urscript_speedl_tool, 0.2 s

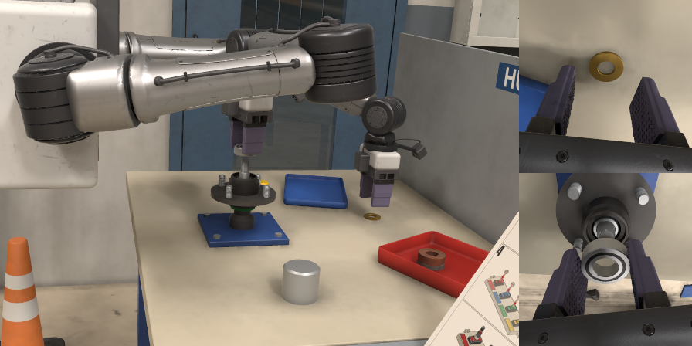R -7 297 1220, 0 100 0, 47 0 -88, 39. L 266 423 1344, -1 100 0, 23 0 -97, 52. Base. Camera 471, 2 28 96, 100 -6 0

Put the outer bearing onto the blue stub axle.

speedl(in_tool([0.000, 0.000, 0.000, 0.00, 0.00, 0.00]), a=5) # right
rq_move(174) # right
speedl(in_tool([0.000, -0.002, 0.012, 0.00, 0.00, 0.00]), a=5) # left
rq_move(114) # left
set_base([0.000, 0.000, 0.00])
